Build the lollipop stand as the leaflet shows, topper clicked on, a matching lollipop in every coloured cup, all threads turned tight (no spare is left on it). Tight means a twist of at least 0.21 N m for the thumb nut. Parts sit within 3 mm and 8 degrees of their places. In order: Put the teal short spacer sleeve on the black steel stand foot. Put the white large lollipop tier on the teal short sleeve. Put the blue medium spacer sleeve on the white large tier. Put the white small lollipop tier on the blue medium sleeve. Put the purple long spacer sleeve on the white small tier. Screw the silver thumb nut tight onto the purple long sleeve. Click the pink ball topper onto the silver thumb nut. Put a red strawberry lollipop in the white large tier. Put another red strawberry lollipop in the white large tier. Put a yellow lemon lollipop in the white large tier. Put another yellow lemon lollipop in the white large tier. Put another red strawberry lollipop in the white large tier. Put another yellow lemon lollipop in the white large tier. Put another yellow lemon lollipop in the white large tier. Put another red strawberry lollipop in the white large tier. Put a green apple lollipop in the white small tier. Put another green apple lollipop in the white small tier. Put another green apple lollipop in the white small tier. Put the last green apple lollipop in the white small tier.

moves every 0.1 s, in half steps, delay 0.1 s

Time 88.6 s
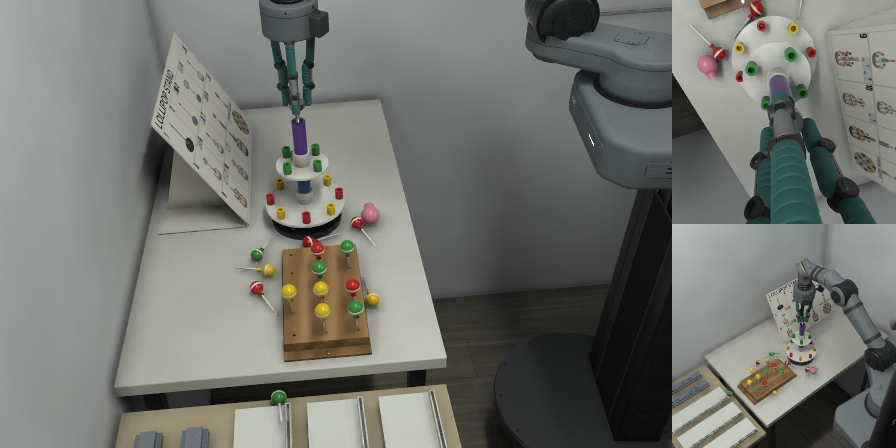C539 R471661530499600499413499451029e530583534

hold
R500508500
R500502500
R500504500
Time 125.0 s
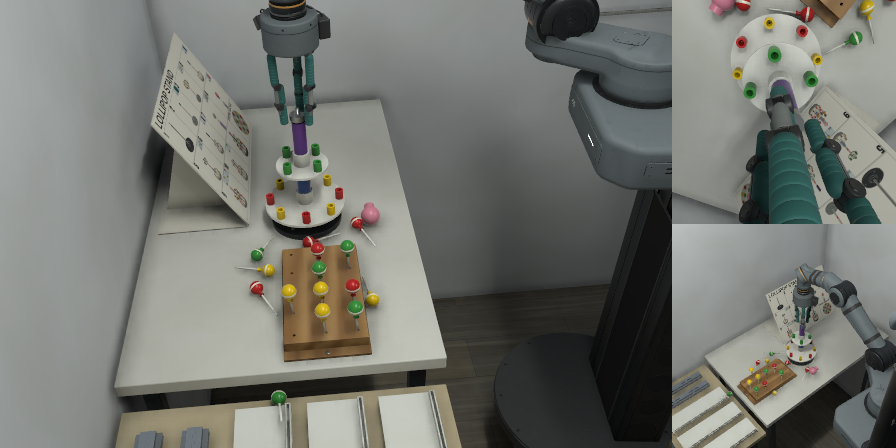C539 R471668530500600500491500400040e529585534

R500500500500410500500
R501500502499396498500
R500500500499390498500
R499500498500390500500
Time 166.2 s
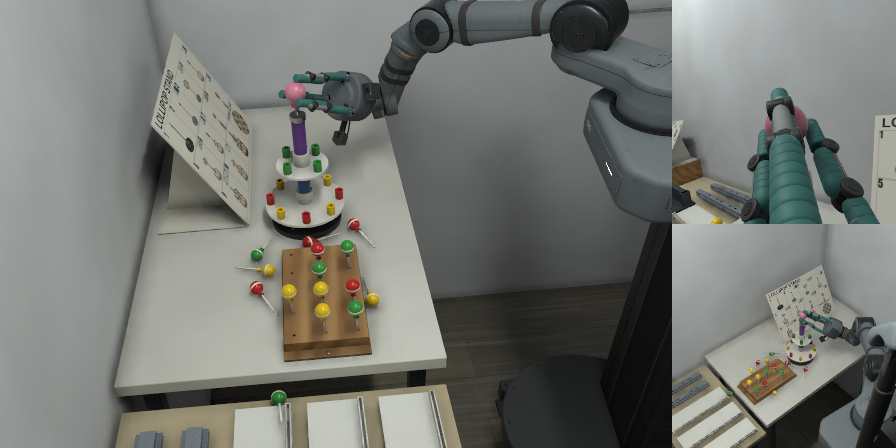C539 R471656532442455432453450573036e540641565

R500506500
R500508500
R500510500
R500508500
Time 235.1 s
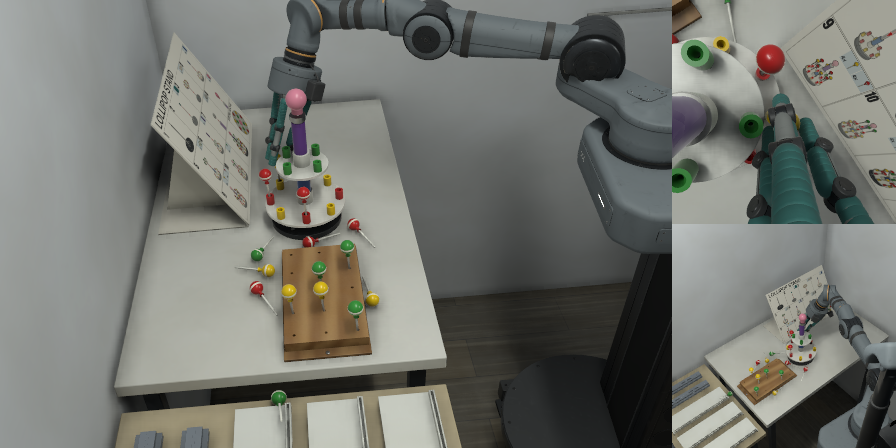C539 R456700543471591470409464479027e535636549

hold
hold
hold
hold
R501494502
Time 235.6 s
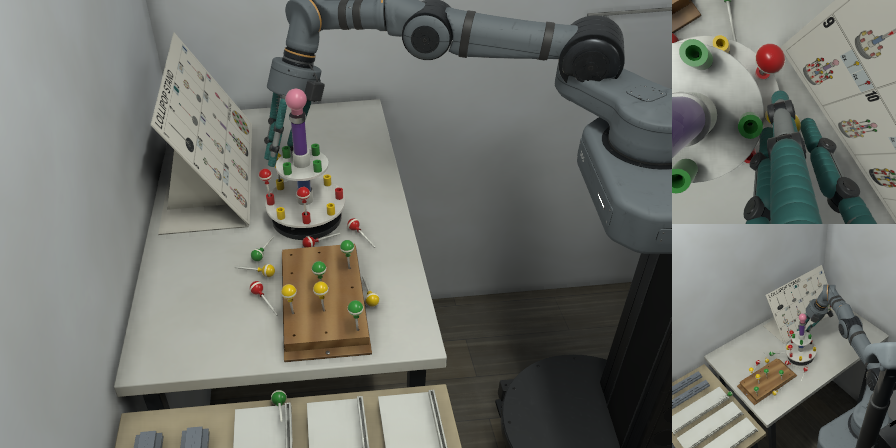C539 R456700543471591470409465479030e534636549

R505484504
R511470509
R514454512500502500500
R516432516499510496500
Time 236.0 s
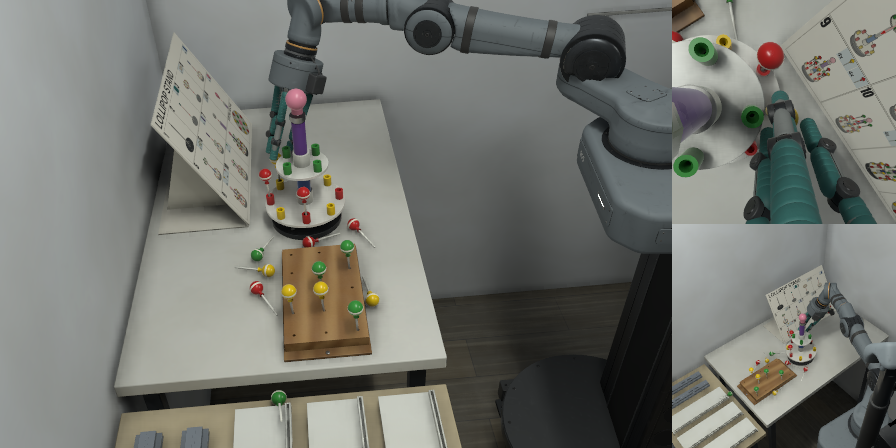C539 R458695544471591471409464479030e535634549

R518412514500516493506
R518402512499520491500
R519400509497520490500
R522402499499522488500e500442483
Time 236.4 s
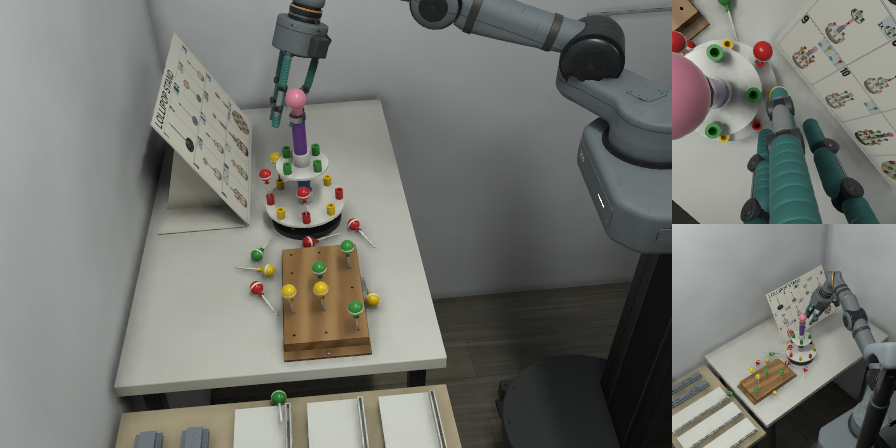C539 R461676547472592473406468490036e537622550

R524408485500522490500
R528416470500522490500
R533424457499522491500
R535438438499522491500
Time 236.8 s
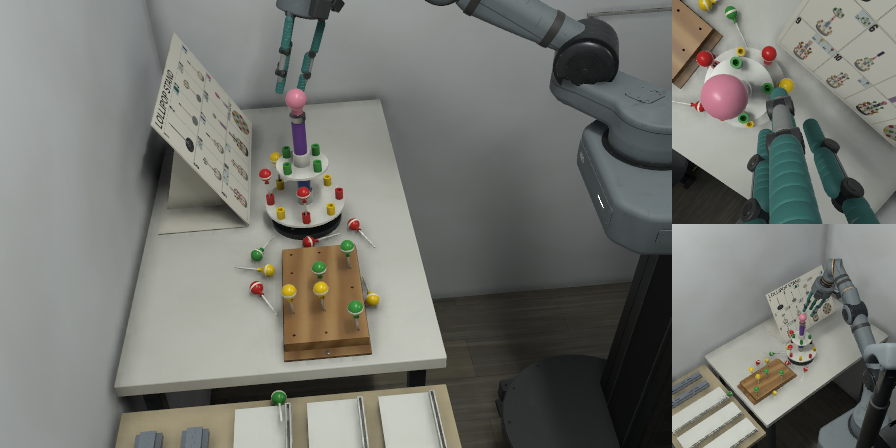C539 R467657543474594477403475506036e539609546

R536452430500522490500
R532470421500520490500
R526488415499520491500
R517510417499522491500e513506456
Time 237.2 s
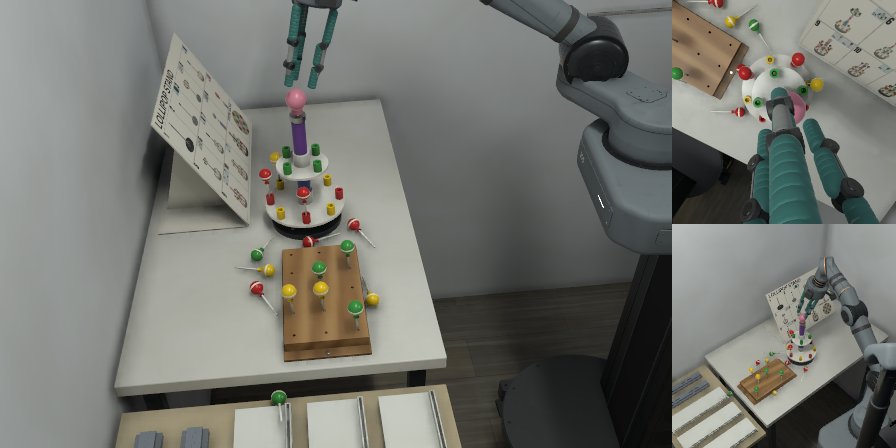C539 R474648528476595481404480522036e545600537

R511528416499524491500
R505546413499524491500
R499558412500524493500
R496564415500524493500
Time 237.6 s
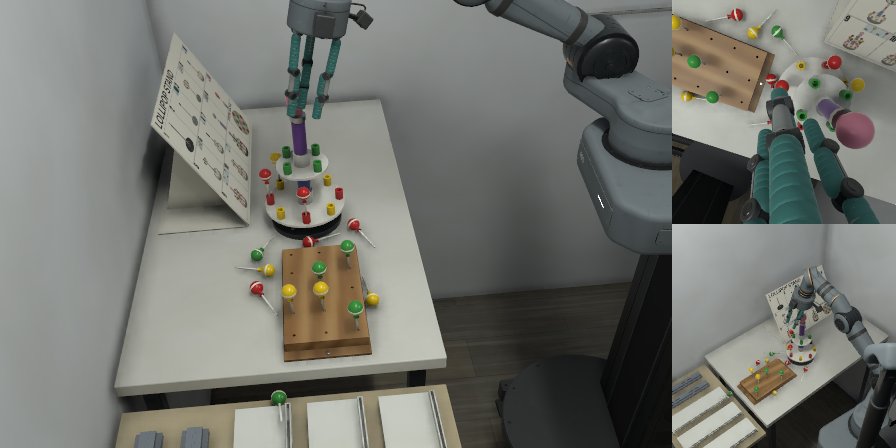C539 R476655510479597485409486539036e547603527

R496564415500524493500
R493564414501524494500e482546444
R493564414501524494500
R491564415499524496500
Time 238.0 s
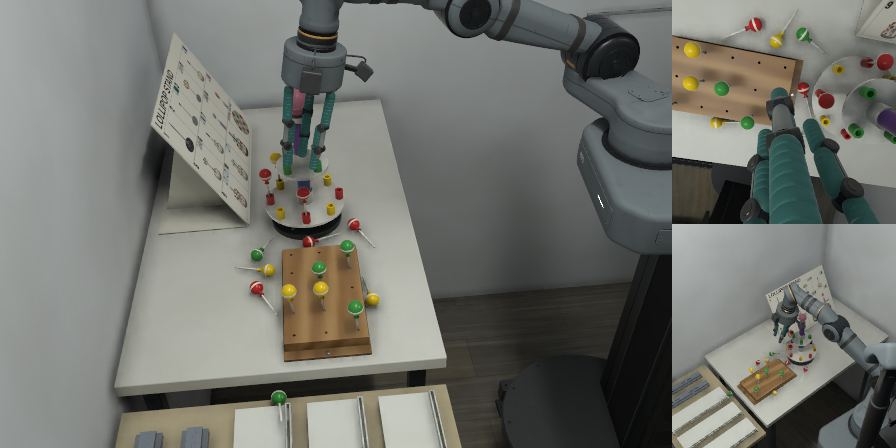C539 R475669491482598490417490555036e544611515

R490564417500524497500
R490564417502526496500
R488564415502526496500
R488562418500524497500e473550438
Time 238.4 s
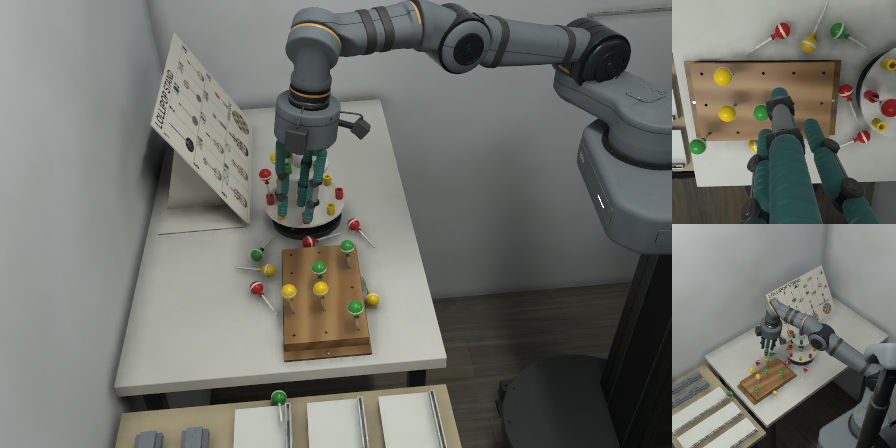C539 R473683473484599494428493569036e539620502

R488560425500522497500
R491550435500520497500
R492540447502516499500
R494526465500510500500
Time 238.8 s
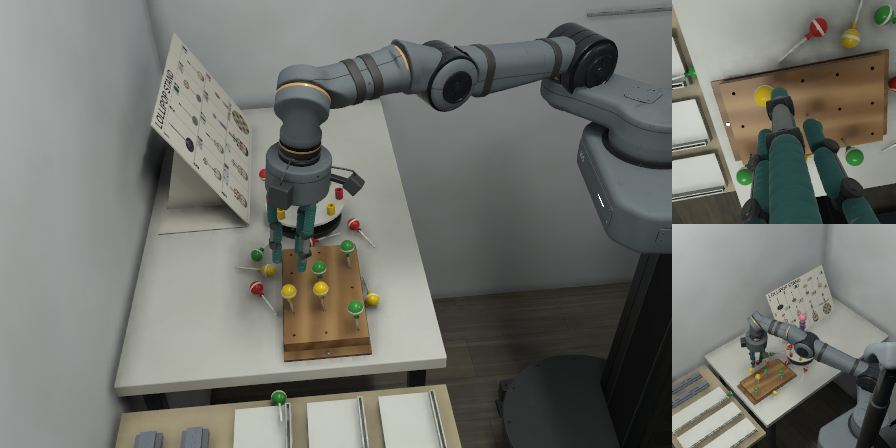C539 R471695458487599498440494580036e532629489

R496516481498506501500
R498506494
hold
R500500500500500500500
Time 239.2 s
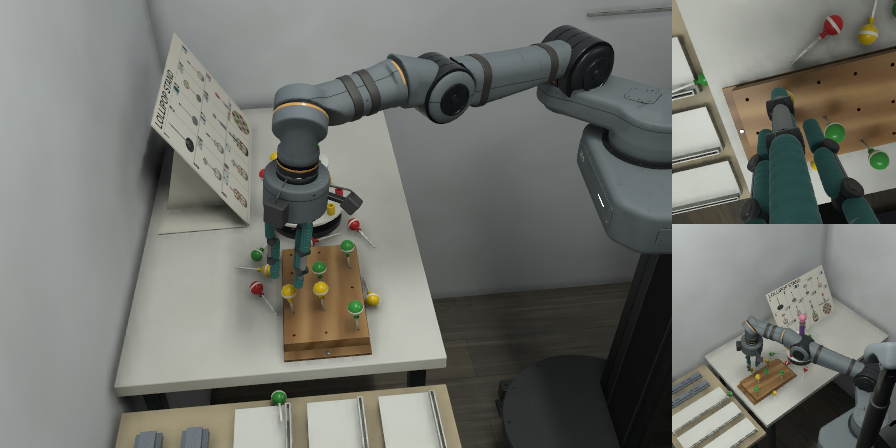C539 R470698454487599498444494582036e531632485

hold
hold
R498508501
R497518500
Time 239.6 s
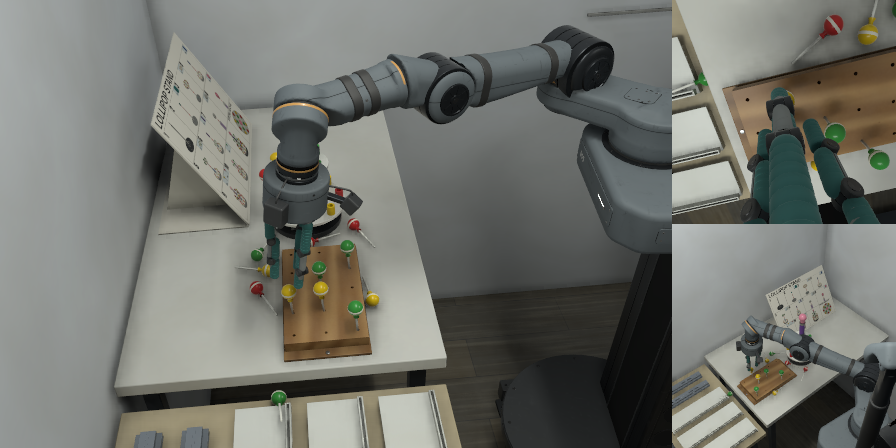C539 R470698454487599498444494582036e531632485

R494532499
R492542499
R491542501500498500500e494512499
R494536502e496512501
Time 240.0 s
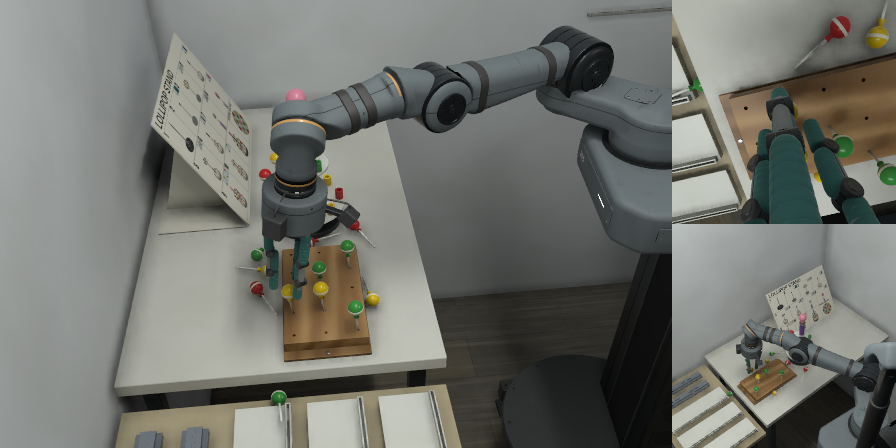C539 R469706454487599498443494582036e530636484

R497522500500500500500
R499510498
R500506500
hold
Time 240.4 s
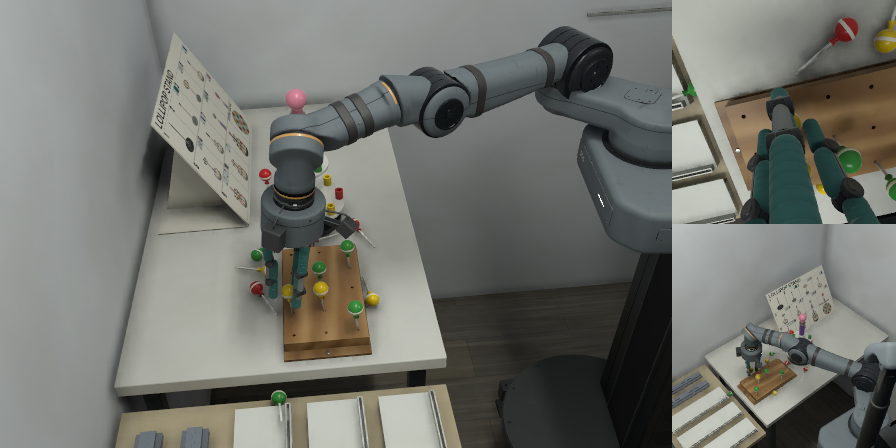C539 R468710454488599498443494582036e529638484

hold
R499498498500500500480
hold
R500500500
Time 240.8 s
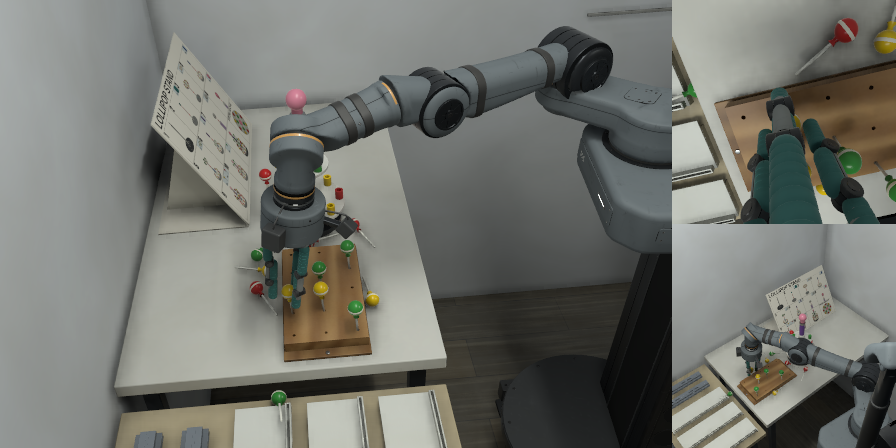C539 R468710454487599498443494582034e529638484

hold
hold
hold
hold
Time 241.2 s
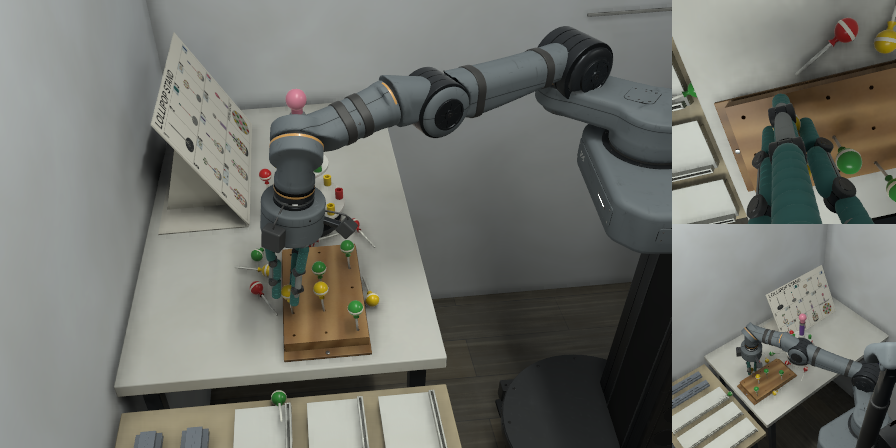C539 R468710454488599498443494582024e529638484

hold
R500490500
R500478500
R501458502
R501446504500504500500
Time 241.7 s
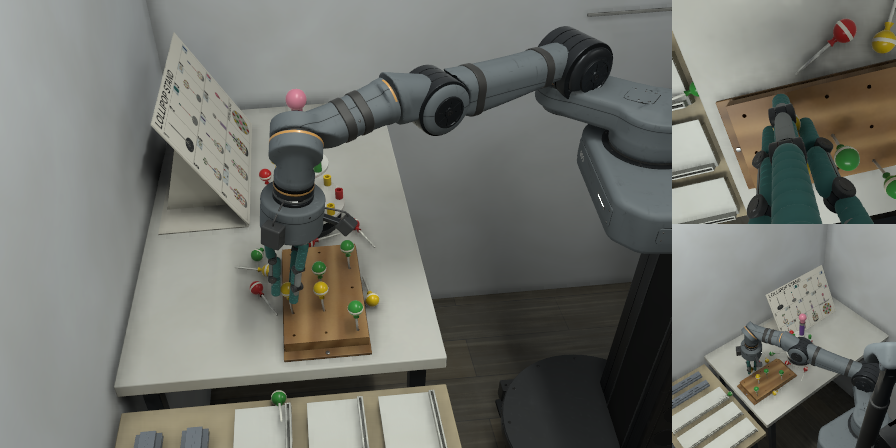C539 R468708454487599498443494582024e529636484

R499448516500516500500
R495460528500526497500
R493472542500532497500
R492480550500536497500
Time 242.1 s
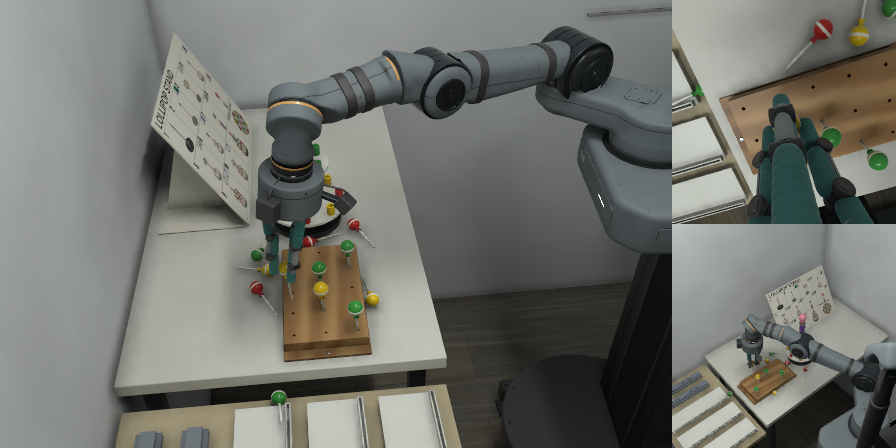C539 R468697457487599500452494588024e529629485

R491484560502540499500
R492488565500540500500
R492492567500538500500e494502533
R488492570502538499500e493504532
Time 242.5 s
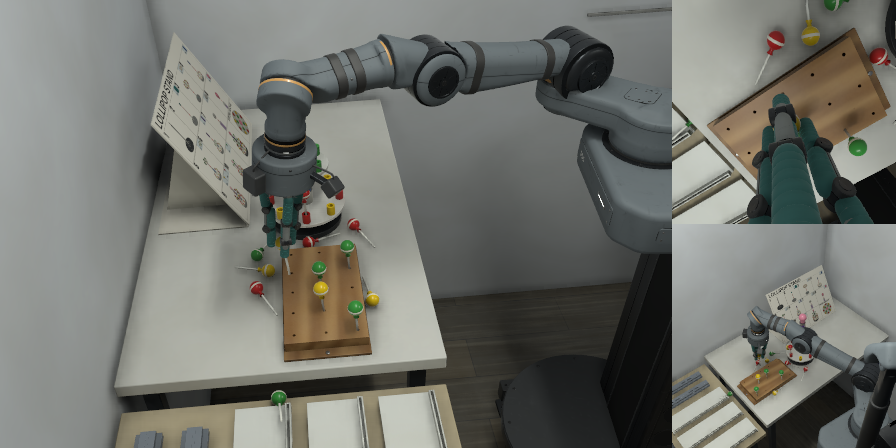C539 R466694469489599503479495598024e528627491

R488494570502540499500e486502529
R486494566501540502500
R489498567501538502500
R488498570501538502500
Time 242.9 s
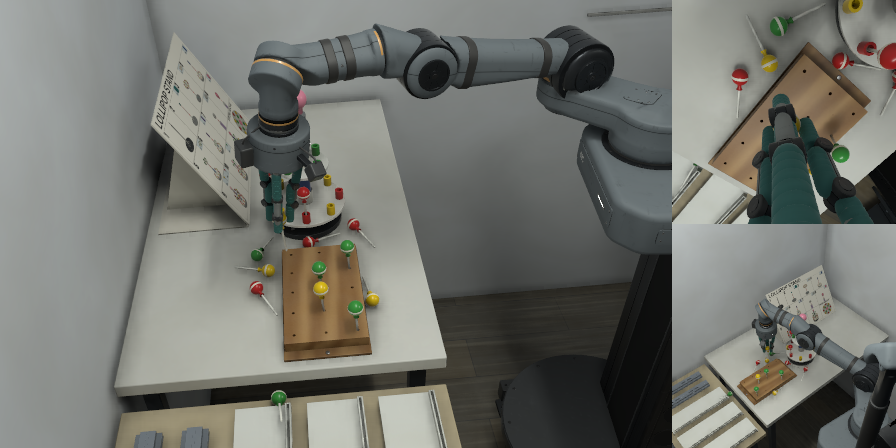C539 R463692484491599506508494600024e526628498

R488500573503538500500
R489502574503538500500
R492504572502538503500
R492504572502536503500e497514534
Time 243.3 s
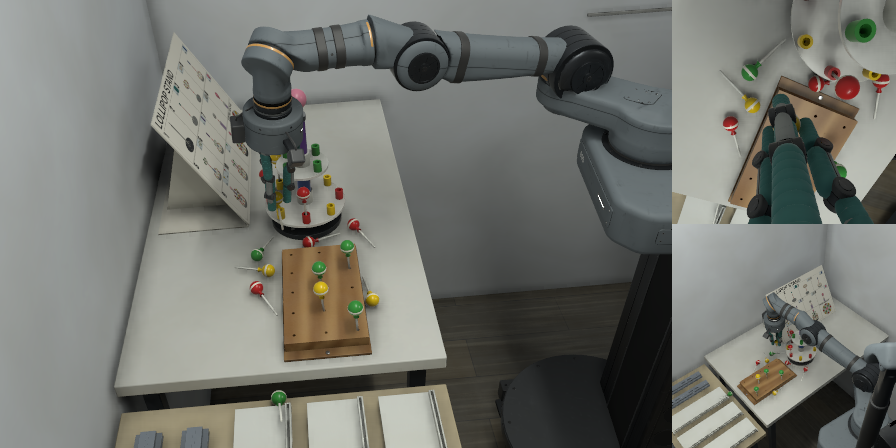C539 R461693501493599510539493592024e523628507

R492502565502530503500e490514527
R492504550501524502500
R495502531501516502500
R497500520501510502500
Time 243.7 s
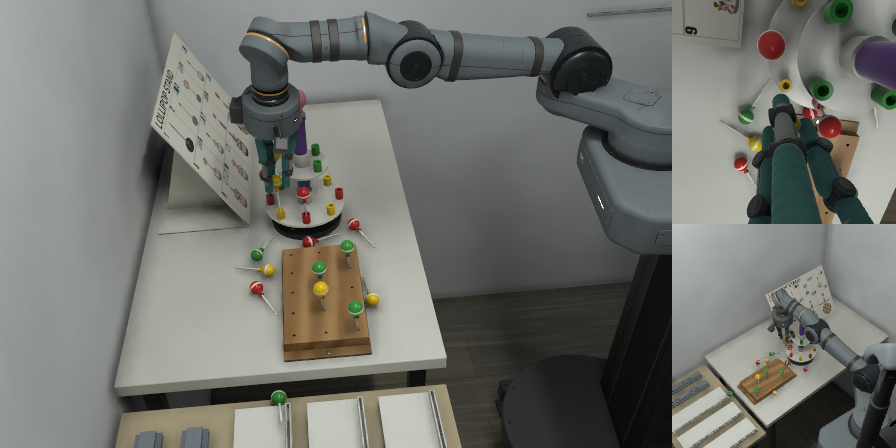C539 R459693513493599512556493582024e522630511

R500500510e503492505
R501500504501502502500
hold
R500500500
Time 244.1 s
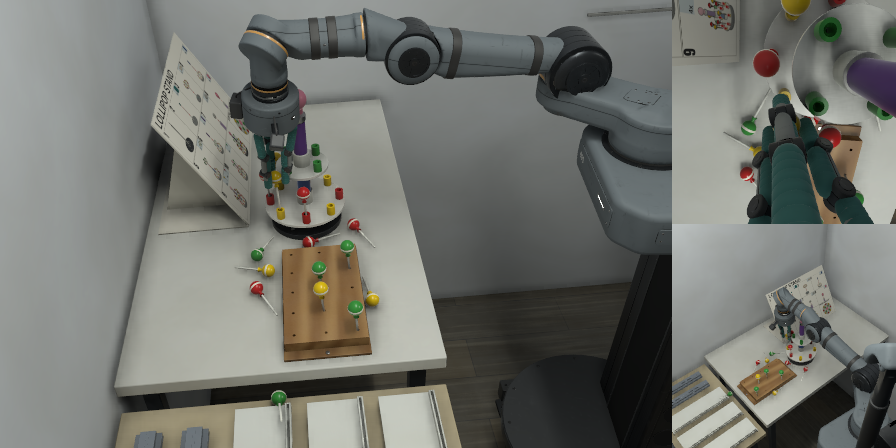C539 R459693516493599513560493580024e522629512

hold
R499502498503500500500
R499502498507500500500
R499502498507500500500
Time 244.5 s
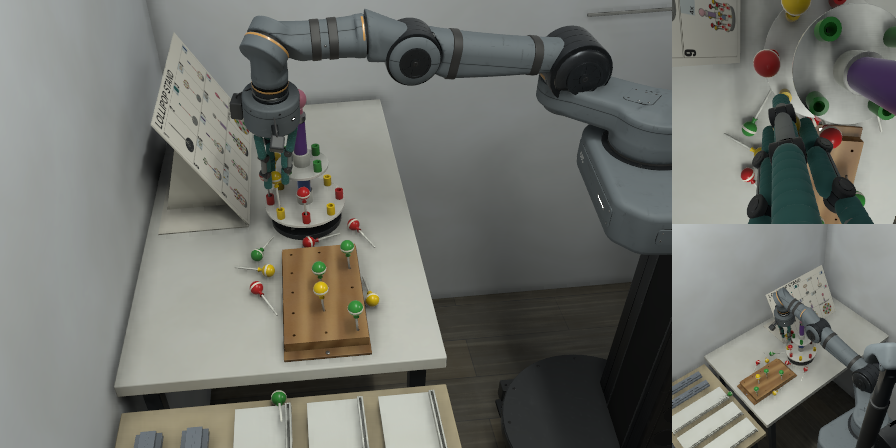C539 R459694515493599515560493579024e522629512

R500502500506500501500
hold
hold
hold
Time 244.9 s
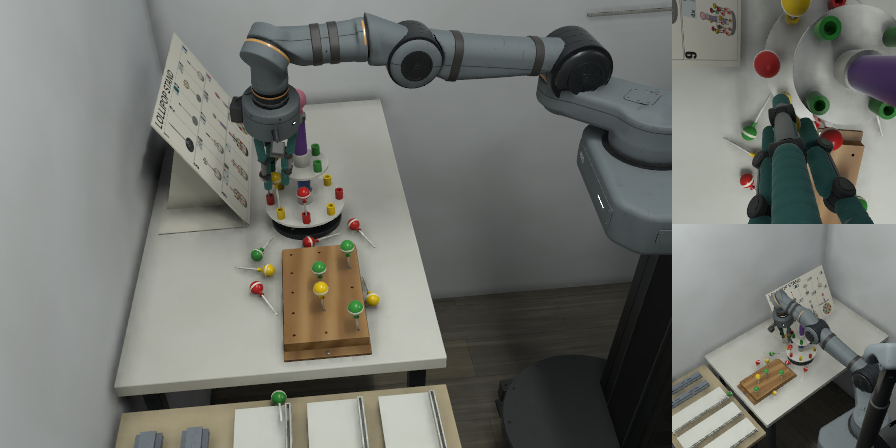C539 R459694516492598518560490579024e522630510

hold
R500504500502500499500
R500508500
R498512501502500499500
R500514503
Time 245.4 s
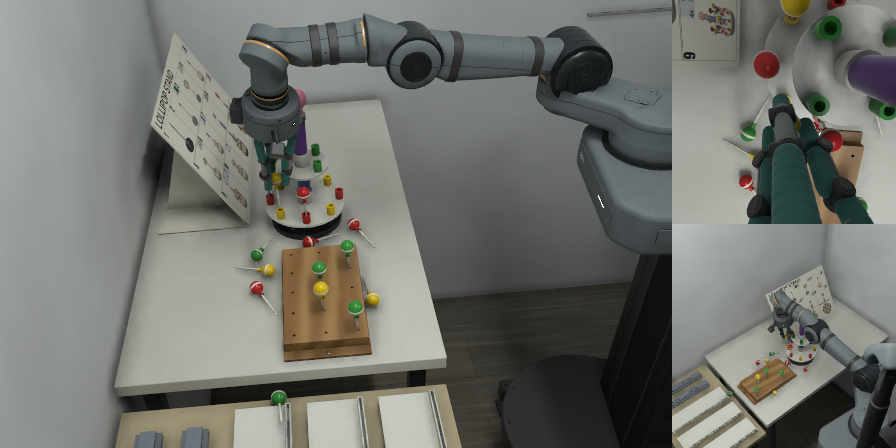C539 R459695516493598519560489579024e522630510

R501512502
R500510500
hold
hold
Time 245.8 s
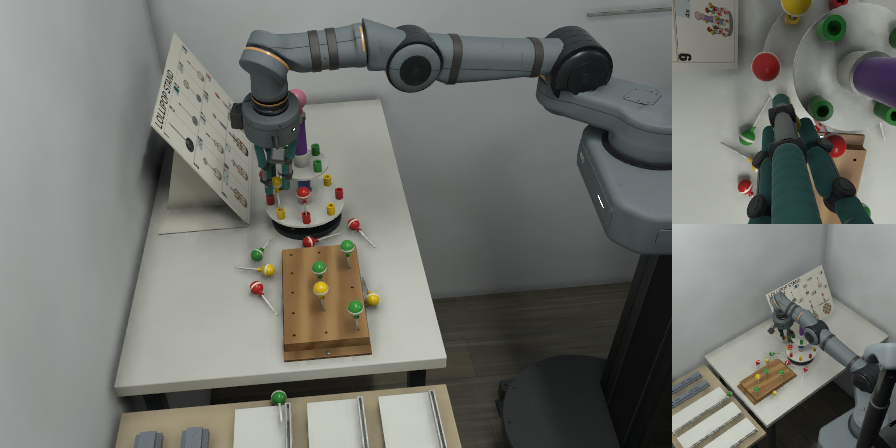C539 R459697516493598519560489579024e522632510

hold
R501506502498500501500
R503514500495500503500
R501516502495500503500
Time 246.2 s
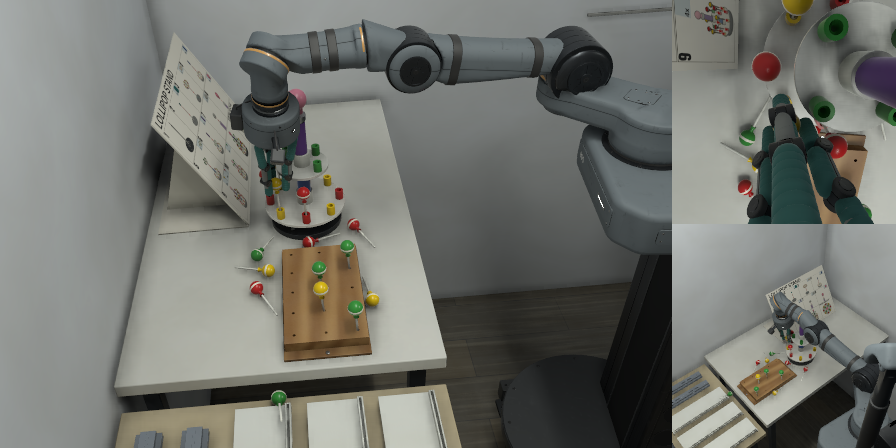C539 R459698516493598519560489579024e522632510

R500514500495500503500
hold
hold
hold
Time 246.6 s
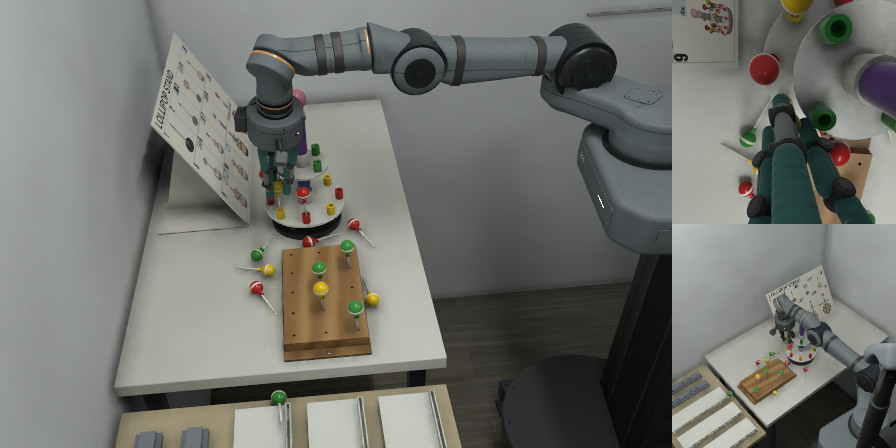C539 R459700516490598516561493579024e524634513

hold
R499502498
hold
R497502500500500500510
R499502498500500500506
hold
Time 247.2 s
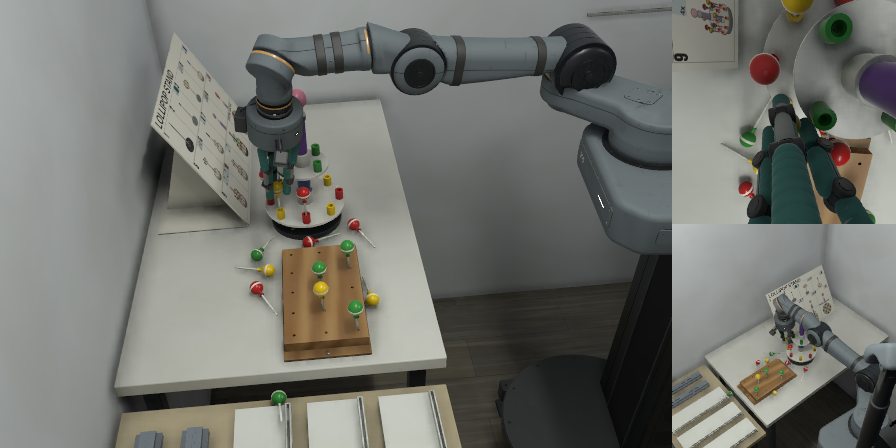C539 R459700516491598516561493579026e524634512

R500498500
hold
hold
hold
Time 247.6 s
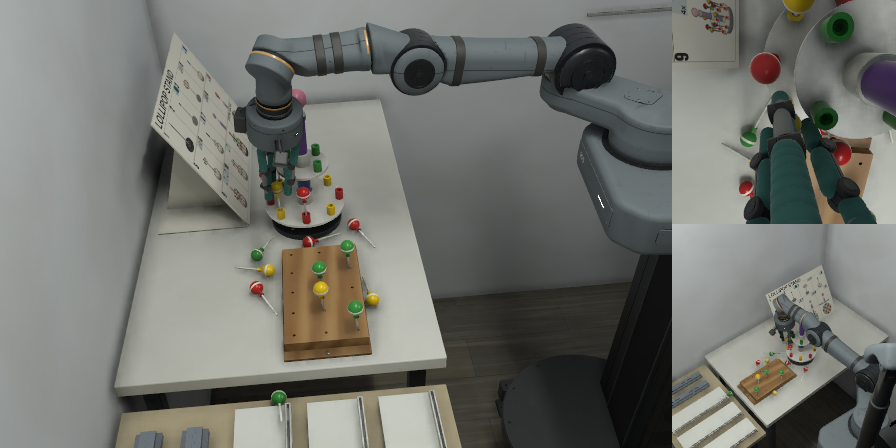C539 R459700516491598516561493579030e524634512

R500494500
R500486497
R503474493500502500500
R503466490498504501500
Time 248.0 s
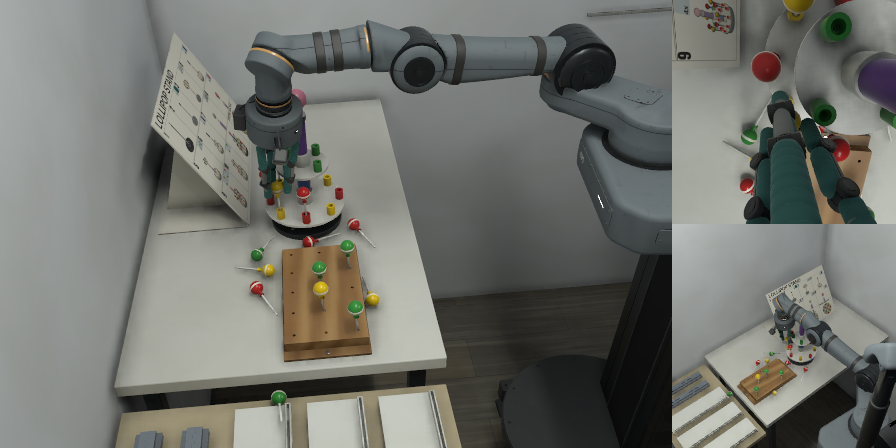C539 R459698516491598516561493579030e524633512

R501468484497514502500
R499478478495524503506
R497490472493532505500
R496498471493536505500e497494485
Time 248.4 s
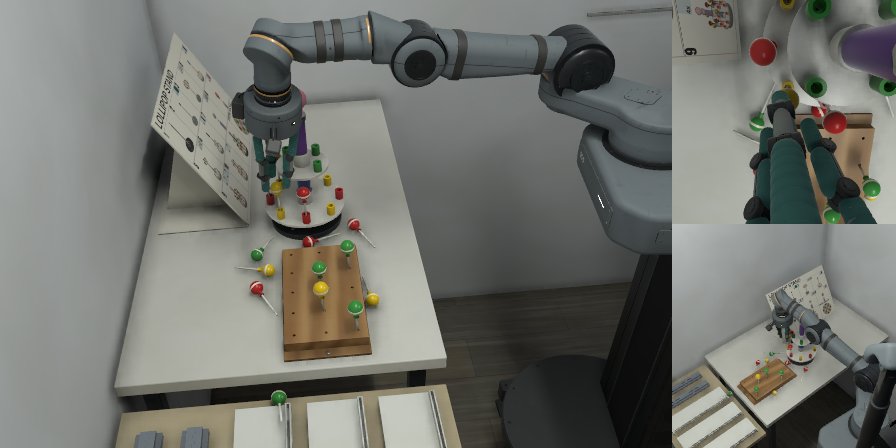C539 R459692512490598515571496571033e524630511

R495502469493536505500e498492484
R495504469492536506500
R494508467492536506500
R495512469493536505500e496502483
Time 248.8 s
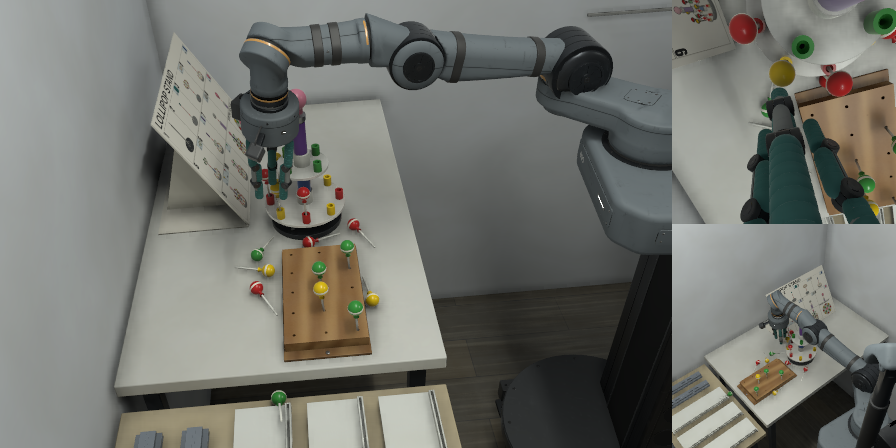C539 R458693505490599512587503549036e523629507

R494514467493536505500e498502484
R494514467492536506500
R494516467491536504500
R495518469492536503500e497506485
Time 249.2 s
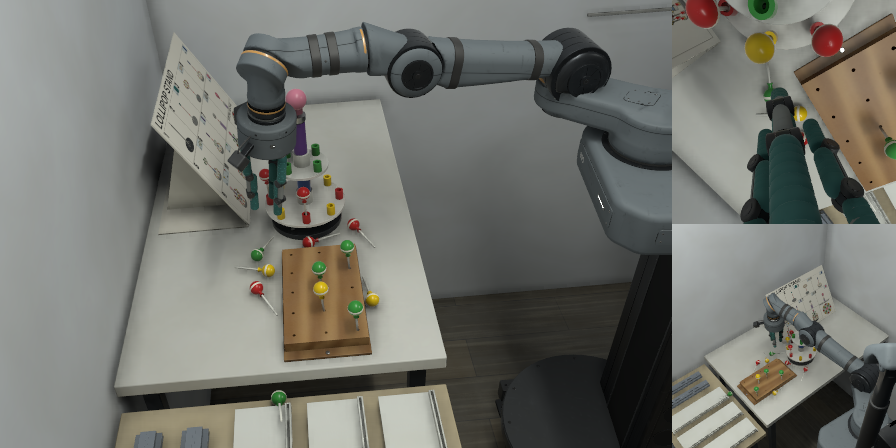C539 R457696498490599509597508523036e522631504

R492520469492536503500
R494522467492536503500
R495524469492536503500e498512487
R494524470492536503500e498506487
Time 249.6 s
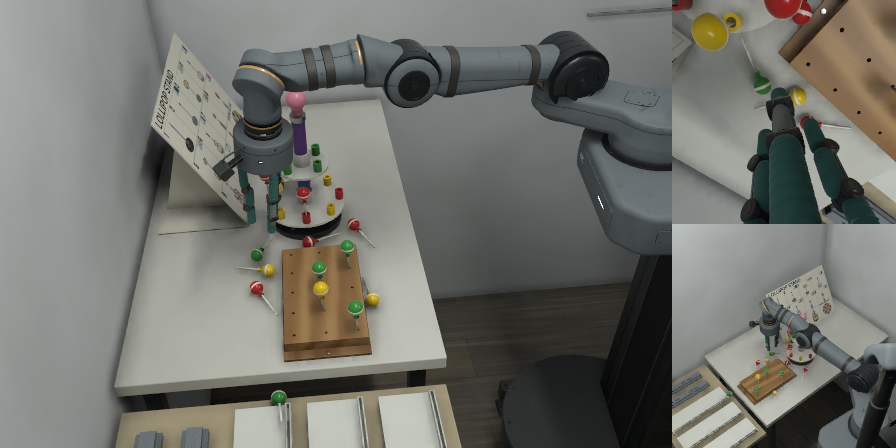C539 R456701491491599506599509496036e520633500

R494524470492536503500
R493526466492536503500
R491528467492536503500e496510483
R491530467492536503500e492512481
